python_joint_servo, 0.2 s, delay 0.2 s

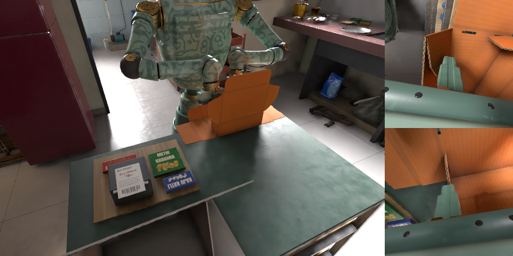R joints 71 31 -85 108 82 -103 109, 476 -109 898, 31 -1 -95, 1 100 0, 0. L joints 53 33 -82 128 67 -110 31, 355 74 867, 33 -13 -94, 94 -2 33, 0. Torso joints 349. Base. Camera 1114 -472 1412, -73 30 -61, 39 92 -2
right.servo_j([1.245, 0.549, -1.481, 1.887, 1.426, -1.791, 1.910])
right.gripper.move(0.000)
left.servo_j([0.918, 0.577, -1.437, 2.235, 1.168, -1.914, 0.540])
left.gripper.move(0.000)
torso.move(0.349)
base.move(0.000, 0.000, 0.000)

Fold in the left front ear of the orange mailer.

right.servo_j([1.234, 0.545, -1.483, 1.871, 1.410, -1.777, 1.897])
left.servo_j([1.099, 0.697, -1.330, 2.285, 1.534, -1.974, 0.509])
left.gripper.move(0.020)
